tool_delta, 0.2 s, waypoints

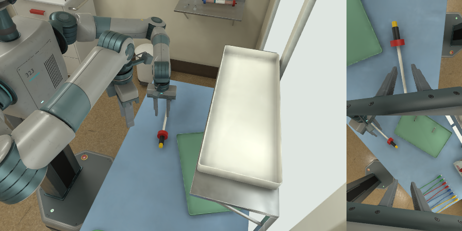R -132 605 520, -1 100 1, 46 1 -89, 40. L -33 916 818, 0 100 -4, -99 0 11, 44. Base. Camera 1845, 2 75 66, 100 -2 0

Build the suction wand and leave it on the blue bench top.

R500500500 L495517454499500500500 B500500500
